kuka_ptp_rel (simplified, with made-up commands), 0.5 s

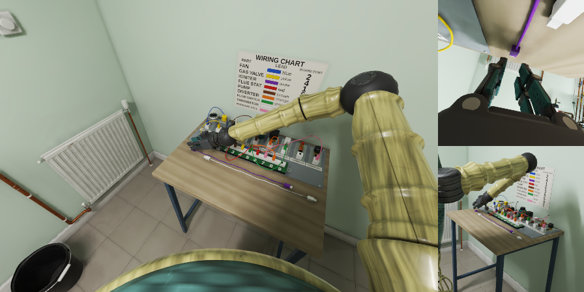R joints 103 20 49 100 -22 8 125, 796 158 58, 37 76 -54, -90 44 0, 27. Torso joints 682. Base. Camera 132 2 684, 72 2 -69, 3 -100 0

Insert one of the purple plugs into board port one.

PTP_REL {A1 -6.16, A2 1.95, A3 4.52, A4 -1.69, A5 -5.33, A6 1.04, A7 -0.59}
GRIP(22.8)
